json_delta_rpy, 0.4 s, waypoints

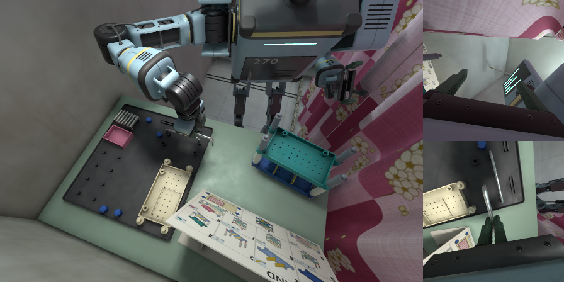R 409 -318 155, 0 0 -100, -94 35 0, 6. L 253 223 224, 55 -24 80, -81 9 58, 110. Base. Camera 741 -231 741, -46 -4 -89, -2 100 -3

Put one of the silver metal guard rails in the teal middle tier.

{"right": {"position": {"x": 11.2, "y": 111.2, "z": 105.1}, "rotation": {"roll": 0.2, "pitch": -0.2, "yaw": -3.7}, "grip": 0.00}, "left": {"position": {"x": -0.1, "y": 0.1, "z": -0.1}}}
